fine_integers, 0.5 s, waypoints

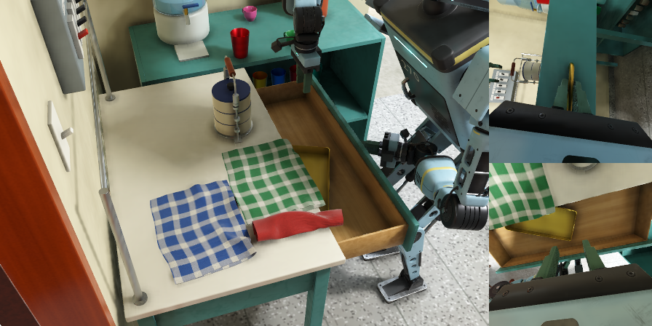R 418 -136 301, 0 0 -100, 0 -100 0, 46. L 219 -81 41, 79 -61 -8, -1 12 -99, 12. Base. Camera 910 995 1145, -18 -70 -69, -96 28 -3
41806,-13581,30107,-31379,44,-46,4557,21932,-8131,4084,-7767,17676,-15559,1161,0,0,0

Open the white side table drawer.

41683,-13638,30157,-31373,44,-68,4557,19528,-8395,3912,-7067,18126,-15577,42,11,-18,-1
